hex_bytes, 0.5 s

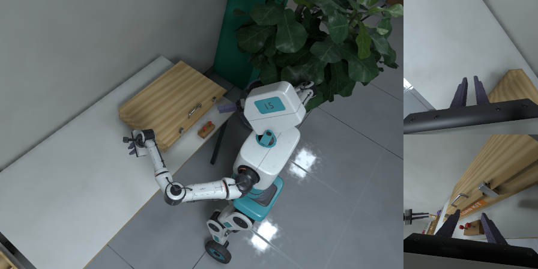R 336 1612 1326, -93 36 -6, 31 87 39, 64. L -172 1507 913, -35 91 23, -31 -34 89, 20. Base. Camera 2528, 11 82 57, 99 -13 0

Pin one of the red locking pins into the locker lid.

73E8527FC9367BA4A3809800800800800800800D89800800800
